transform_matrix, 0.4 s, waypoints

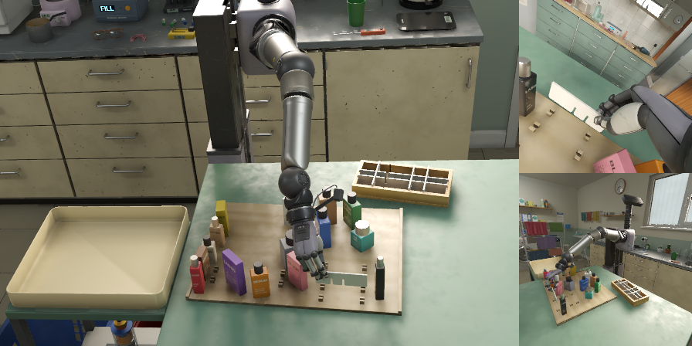R 215 -800 90, 33 -11 -94, -11 -99 8, 0, tips 13 35 103, 19 45 105, 5 44 105, -8 35 48. Base. Camera 268 -1876 1102, -13 81 -57, 99 10 -8
matrix: 0.938 -0.108 0.330 0.215 -0.074 -0.991 -0.114 -0.800 0.339 0.083 -0.937 0.090; gripper: 0.000; thumb: 0.013 0.035 0.103; index: 0.019 0.045 0.105; middle: 0.005 0.044 0.105; ring: -0.008 0.035 0.048
base: 0.000 0.000 0.000

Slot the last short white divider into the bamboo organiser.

matrix: 0.940 0.011 0.341 0.227 0.038 -0.997 -0.073 -0.767 0.339 0.082 -0.937 0.153; thumb: 0.018 0.067 0.083; index: 0.016 0.028 0.096; middle: 0.003 0.027 0.094
